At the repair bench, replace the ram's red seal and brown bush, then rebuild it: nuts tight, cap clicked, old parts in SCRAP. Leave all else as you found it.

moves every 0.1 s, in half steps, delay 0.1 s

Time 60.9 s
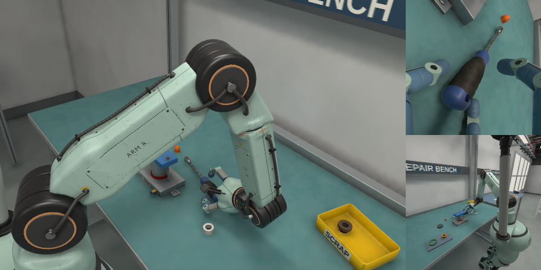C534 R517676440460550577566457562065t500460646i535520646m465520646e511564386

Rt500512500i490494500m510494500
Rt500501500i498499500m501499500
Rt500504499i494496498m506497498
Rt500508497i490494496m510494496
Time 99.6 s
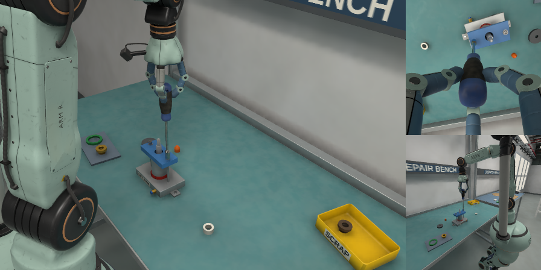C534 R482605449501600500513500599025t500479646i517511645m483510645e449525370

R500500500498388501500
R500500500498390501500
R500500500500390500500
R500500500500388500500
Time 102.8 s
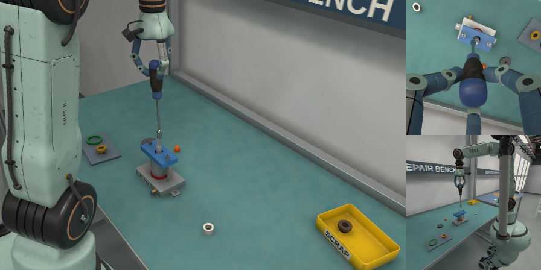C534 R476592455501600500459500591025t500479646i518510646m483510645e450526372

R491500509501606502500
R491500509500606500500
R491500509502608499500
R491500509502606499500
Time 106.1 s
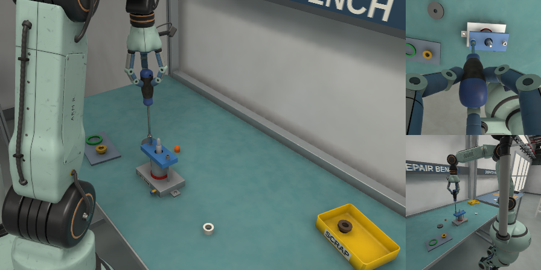C534 R468604467500600500523500403025t500479645i518511645m484510645e451528383

R500508500500490500500
hold
hold
R501508502498486501500
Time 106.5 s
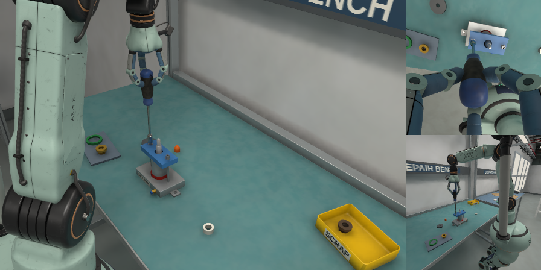C534 R468604467500600501533500405025t500479645i518511645m484511645e451528382

R500508500498472501500
R498508501500466500500
R498508501500466500500
R500508500498468501500
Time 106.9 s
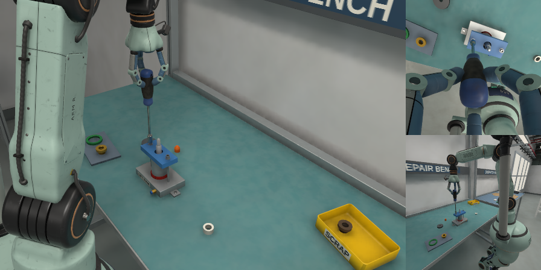C534 R468604467500600500548500412025t500479645i518511645m484511645e451528382

R501502502501470502500t501521489i470482479m527485482
R500498500501480502500
hold
hold
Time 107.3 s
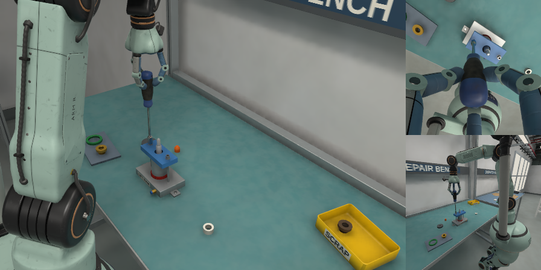C534 R468605467500600500565500424025t500479645i518510645m484511645e451528383

hold
R500500500
R499500498502498499500
R499500498502480499500
R499500498500458500500
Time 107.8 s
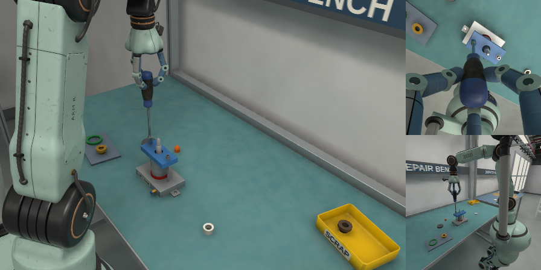C534 R468605467500600501565500424025t500479645i518511645m484511645e451528382

R500500500500450500500
R500500500500448500500
R500500500500446500500t501521489i474478479m532491482
R500500500500446500500
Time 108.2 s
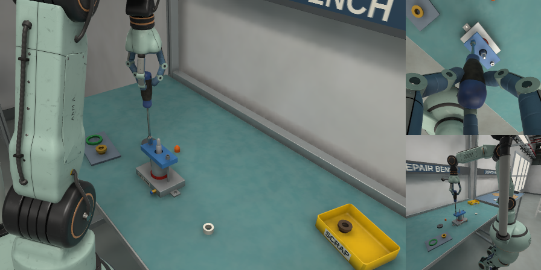C534 R468605467500600501584500445025t500479645i513513645m479506645e451528382

R500500500500446500500i479474479m535496481
R499500498500450500500i480473479m536497481
R499500498500468500500m536498481
R500500500i480474480m536497481
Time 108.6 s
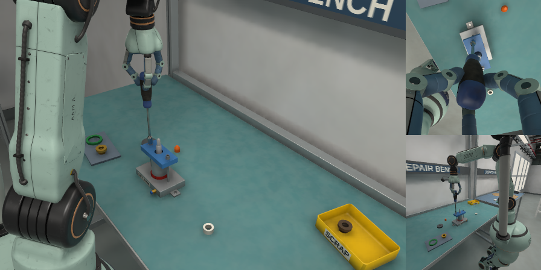C534 R468605467500600501599500485025t500479645i511514644m478505645e451528382

hold
Ri472480479m527490483
Ri468482479m523488485
Ri466484479m520487486
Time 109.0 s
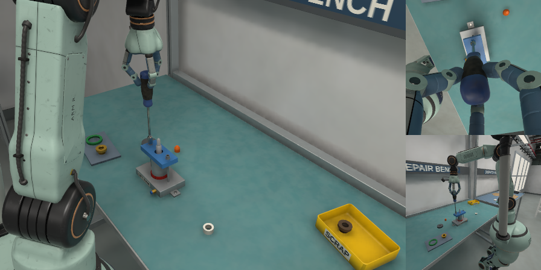C534 R468605467500600501600500491025t500479645i523507646m490513644e451528382

R500500500498494501500
R500500500498456501500
R500500500500416500500t501521489i466485479m521486485
R500500500500398500500
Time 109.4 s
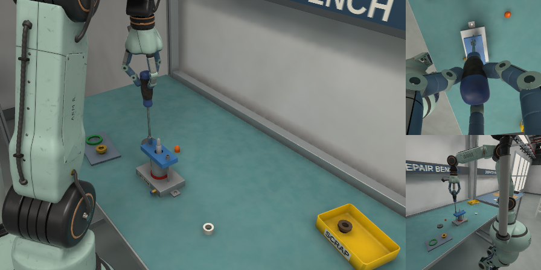C534 R468605467500600501600500504025t500479645i522508646m489513644e451528382

R499500498498394501500
R500500500498394501500t501521489i466485478m521486485
R500500500500394500500t501521489m520485485
R500500500500392500500t501521489
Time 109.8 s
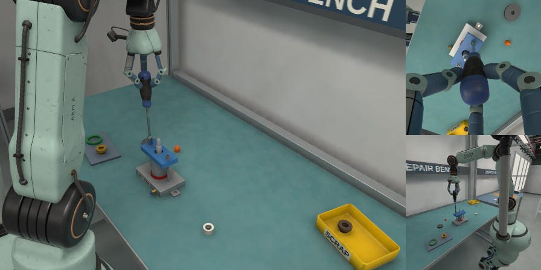C534 R468605467500600501569500573025t500479645i522509646m488512645e451528382

R500500500498394501500t501521489i465483476
R500500500498394501500t501521489
R500500500500394500500t501521489m524487484
R500500500500394500500t501521489i468482477
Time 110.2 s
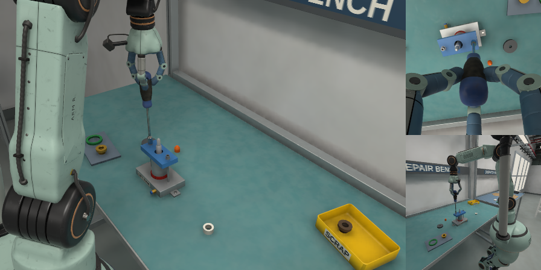C534 R468605467500600500506500600025t500479645i518511645m485510645e451528382

R500500500500392500500t501521489
R500500500500392500500t501521489i469481477
R500500500498394501500t501521489
R500500500498394501500t501521489
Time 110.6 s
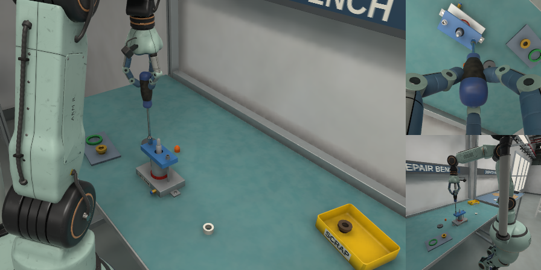C534 R468605467500600501432499574025t500479645i518511645m484510645e451528382

R500500500500394500500t501521489
R500500500500394500500t501521489
R499500498500394500500t501521489
R500500500500394500500t501521489
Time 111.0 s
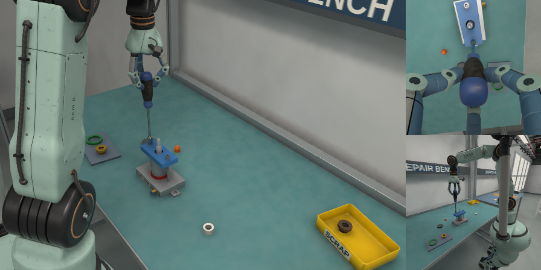C534 R468605467500600500400500493025t500479645i518511645m484510645e451528383

R500500500500394500500t501521489
R500500500500394500500t501521489
R500500500500400500500t501521489m525488485
R500500500500438500500t501521489
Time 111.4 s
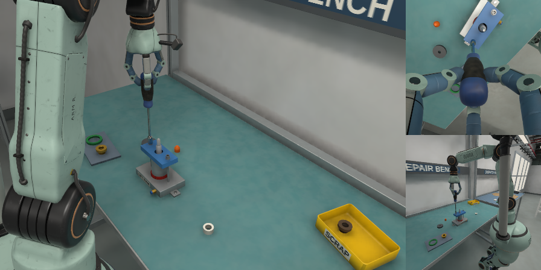C534 R467605467500600500435500424025t500479645i518511645m484510645e451528382

R500500500500478500500t502521489
Rt502521489
Rt502521489m525489485
Rt501516492i476485484m519491489
Rt500506498i491494496m507497497
Rt500499500i501500500m499500500
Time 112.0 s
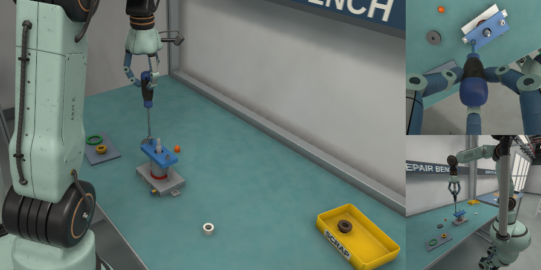C534 R467605467500600501458500409025t500479645i518511645m484510645e451528382

Rt500497500i502501500m498501500
Rt500495500i504502500m496502500
Rt500493500i506503500m492505500
Rm493504501
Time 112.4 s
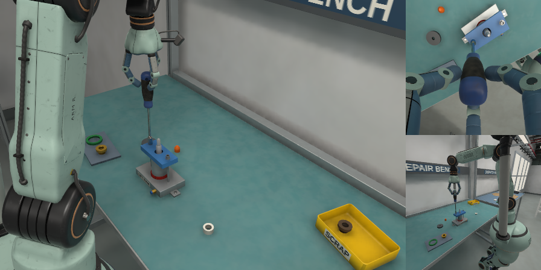C534 R468605467500600501458501409033t500474646i521513646m481511646e451528382

Rt500498501
Rt500500501
hold
R502500499500506500500i500500501
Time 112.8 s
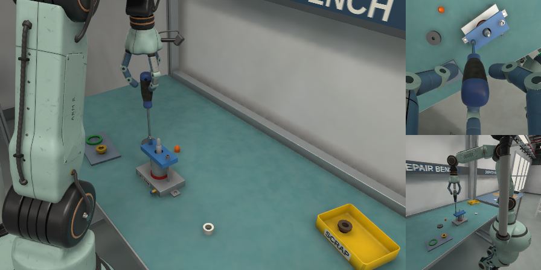C534 R467605467500600501458501409043t500470647i526515646m475515646e451528382

R502500499500546500500
R500500500500588500500
R500500500500606500500t500499500
R500500500500610500500
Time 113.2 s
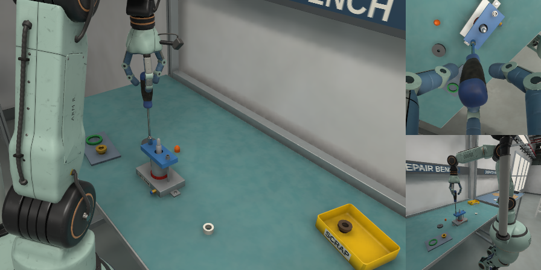C534 R468605467500600501424500435043t500471647i526515647m475515646e451528382

R500500500500610500500
R500500500499610498500
R500500500499612498500
R498500501500610500500
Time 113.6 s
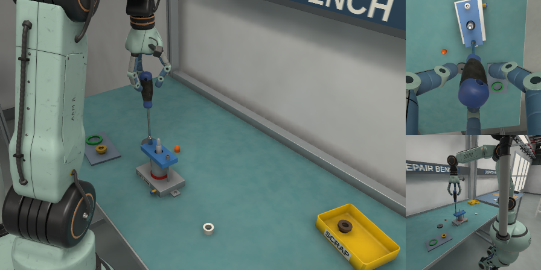C534 R468605467500600500401500512044t500470647i526515647m475515646e451528382

R500500500502610499500
R500500500502612499500
R500500500500610500500
R500500500500610500500
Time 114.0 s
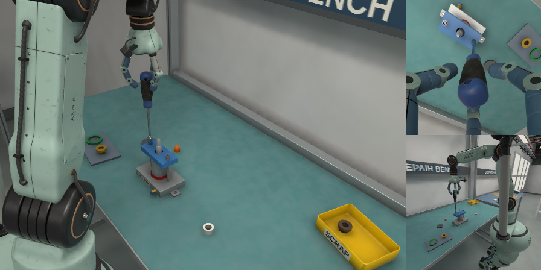C534 R468605467500600501442500581044t500470647i526515647m475515646e451528382

R500500500500610500500
R500500500500610500500
R500500500500610500500
R500500500502610499500
